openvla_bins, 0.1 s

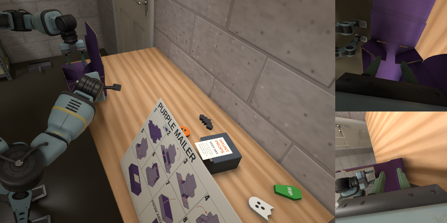R -293 -107 921, -16 -14 98, 22 96 17, 33. L -468 -239 1111, 2 84 55, 88 -28 39, 55. Base. Camera 677, 6 -74 -67

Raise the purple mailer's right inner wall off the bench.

122 124 139 128 130 128 120 128 128 128 128 128 128 125 128 128 128
